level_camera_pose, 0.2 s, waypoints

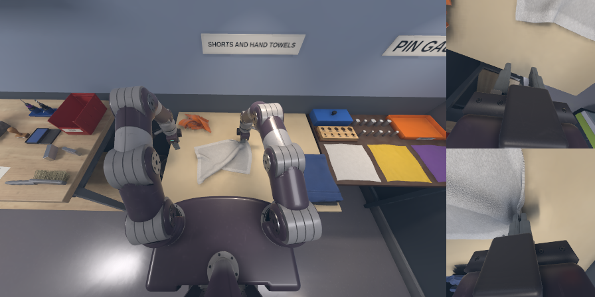R 128 791 554, 0 100 4, 0 -4 100, 4. L -263 710 472, 0 100 1, 21 1 -98, 40. Base. Head 0 58. Camera 1623, 0 85 53, 100 0 0
R532698389500600504500496600004 L434677368500600501521501402040 B500500500 E500500

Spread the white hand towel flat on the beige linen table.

R532698389500600503500497600000 L444679371500600501522501403040
